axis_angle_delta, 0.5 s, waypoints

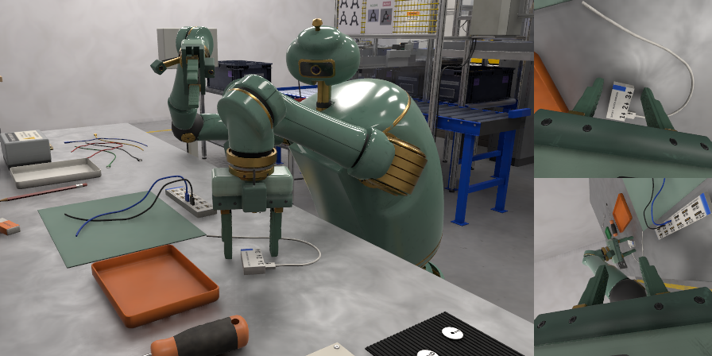R 552 54 209, 24 87 -43, -11 -42 -90, 47. L 556 411 16, -1 -6 -100, -97 24 -1, 57. Camera 775 1032 322, -35 -89 -29, -93 37 0

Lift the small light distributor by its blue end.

right position: 0.0 0.0 0.0
left position: 0.0 0.0 0.0; gripper: 0.0
